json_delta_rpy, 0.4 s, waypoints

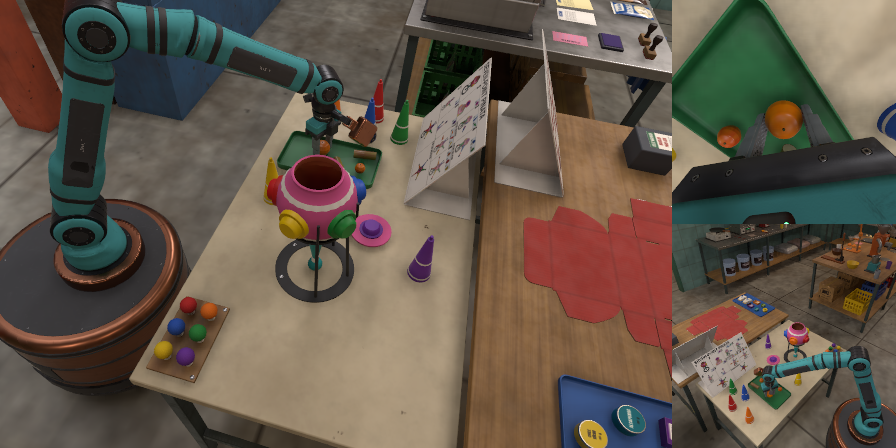R 798 -12 24, 0 1 -100, 87 50 0, 47. Base. Camera 440 -1004 928, 25 59 -77, 94 -33 6

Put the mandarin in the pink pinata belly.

{"arm": {"position": {"x": -6.1, "y": -12.6, "z": 70.3}, "rotation": {"roll": 0.0, "pitch": 0.0, "yaw": -0.5}, "grip": 0.41}}
